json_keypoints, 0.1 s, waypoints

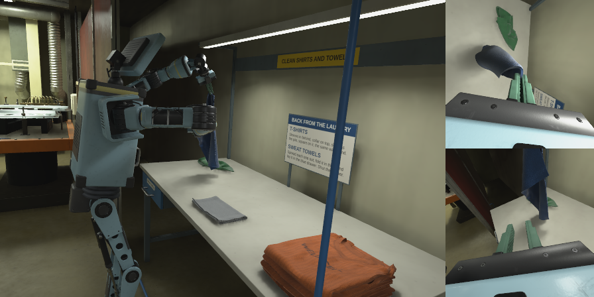R 433 -29 1150, 35 86 -36, 93 -38 0, 25. L 623 185 1367, 49 18 -85, 86 -22 45, 3. Base. Camera -291 -1533 1404, 50 84 -20, 86 -50 6
{"right": {"points": [390.8, -133.1, 1192.9, 412.1, -20.9, 1149.7, 453.9, -38.0, 1149.5]}, "left": {"points": [563.9, 163.1, 1469.0, 632.9, 182.5, 1372.1, 613.1, 187.7, 1361.7]}, "base": [0.0, 0.0, 0.000]}

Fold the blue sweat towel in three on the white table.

{"right": {"points": [392.7, -137.8, 1173.8, 412.1, -25.6, 1129.7, 454.1, -42.0, 1129.5]}, "left": {"points": [567.4, 166.3, 1431.6, 636.6, 186.6, 1335.1, 619.3, 189.9, 1325.5]}, "base": [0.2, 0.2, 0.000]}
